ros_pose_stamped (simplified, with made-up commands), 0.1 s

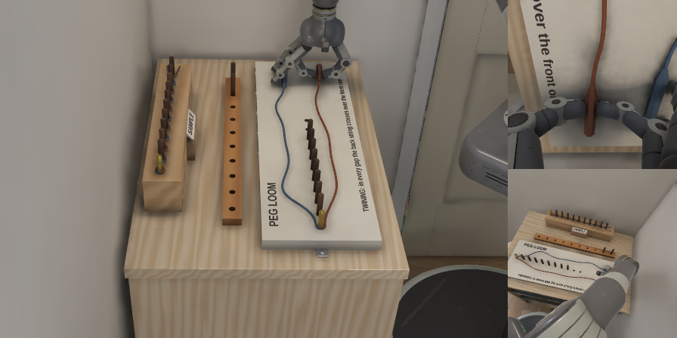R 628 23 841, 0 0 -100, 79 62 0, 13, tips 0 -21 158, 30 112 167, 0 15 160, -30 112 167. Base. Camera -327 1425 1862, 50 -60 -62, -76 -65 2
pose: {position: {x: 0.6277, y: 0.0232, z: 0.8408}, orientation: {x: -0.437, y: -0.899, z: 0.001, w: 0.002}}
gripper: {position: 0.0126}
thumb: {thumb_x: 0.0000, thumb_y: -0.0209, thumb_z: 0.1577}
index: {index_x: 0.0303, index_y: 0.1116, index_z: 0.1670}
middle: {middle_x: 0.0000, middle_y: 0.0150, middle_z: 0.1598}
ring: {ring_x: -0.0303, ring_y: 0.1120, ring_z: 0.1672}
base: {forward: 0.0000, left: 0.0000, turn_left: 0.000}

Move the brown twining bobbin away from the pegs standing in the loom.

pose: {position: {x: 0.6342, y: 0.0167, z: 0.8327}, orientation: {x: -0.437, y: -0.900, z: 0.000, w: -0.001}}
gripper: {position: 0.0000}
thumb: {thumb_x: 0.0000, thumb_y: -0.0191, thumb_z: 0.1574}
index: {index_x: 0.0303, index_y: 0.1126, index_z: 0.1660}
middle: {middle_x: 0.0000, middle_y: 0.0122, middle_z: 0.1586}
ring: {ring_x: -0.0303, ring_y: 0.1124, ring_z: 0.1667}
